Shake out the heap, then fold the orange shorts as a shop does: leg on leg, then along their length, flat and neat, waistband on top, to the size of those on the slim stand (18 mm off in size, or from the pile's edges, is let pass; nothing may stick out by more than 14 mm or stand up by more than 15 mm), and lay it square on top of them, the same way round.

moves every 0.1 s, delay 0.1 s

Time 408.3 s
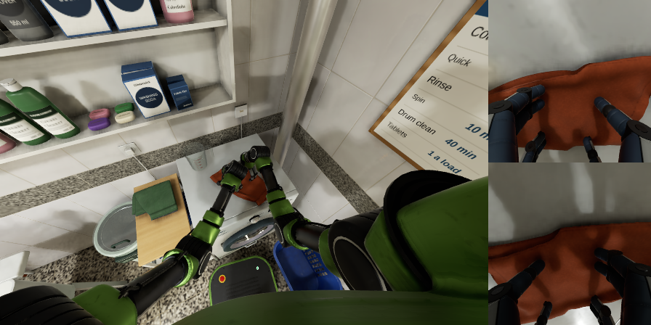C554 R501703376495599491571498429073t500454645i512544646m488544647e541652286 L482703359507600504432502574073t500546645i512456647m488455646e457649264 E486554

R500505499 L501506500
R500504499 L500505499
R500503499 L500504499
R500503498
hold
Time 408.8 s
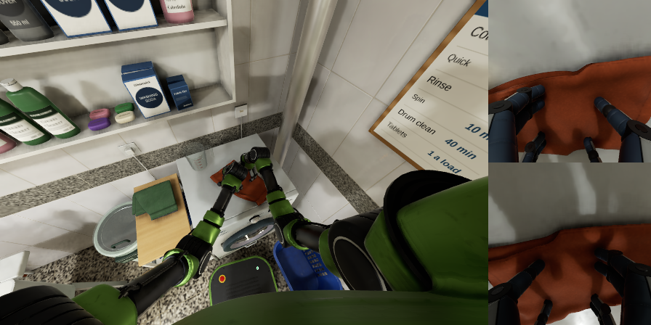C554 R501705377494599491571498430073t500454645i512544646m488544647e541652286 L482705360508600505432502574073t500546645i512456647m488455646e458649264 E486554

hold
Rt500505500i500495500m500496500 Lt500496500i500504500m500504500
Rt500513500i500488500m500488500 Lt500488500i500512500m500512500
Ri500488500m500488500 Lt500488500m500512500
Rt500512500i500488500m500488500 Lt500488500i500512500m500512500
Rm500494500 Lt500492500
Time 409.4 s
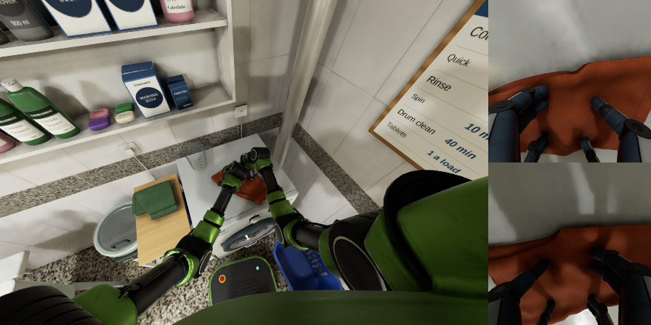C554 R501705377494599492571498429055t500464645i512536646m488535647e541652286 L482705360508600505432502574055t500537645i512464647m488465646e458649264 E486554

Rt500508499i500494500m500494499 Lt500491498i500507499m500506499
Rt500516496i500488498m500487497 Lt500483495i500513497m500513497
Rt500522493i500483496m500483495 Lt500478493i500518496m500517496
Rt500519494i500483496m500484496 Lt500481494i500516496m500516496
R499501499t500512497i500488498m500489498 Lt500489497i500511498m500510498
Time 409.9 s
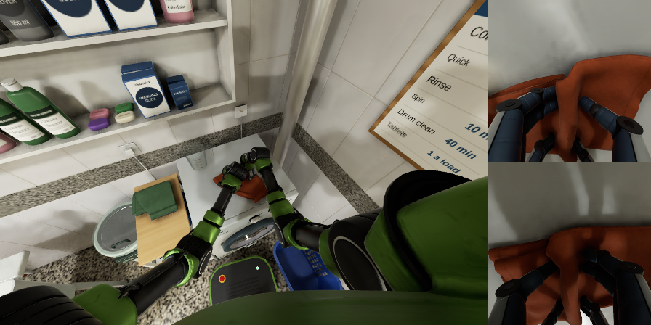C554 R501705376495599491571498429019t500484641i512521644m488518643e541652286 L482705360508600504432502574017t500515640i512481644m488482644e457649264 E486554

Rt500502502i500495501m500496501 Lt500498502i500504501m500504501
Rt500498503i500499502m500500502 Lt500503504i500500502m500500502
Rt500497503i500501502 Lt500504504
Rt500497502m500501501 Li500499501m500500501
Rt500497502i500502501m500501501 Lt500502501i500499501m500500501
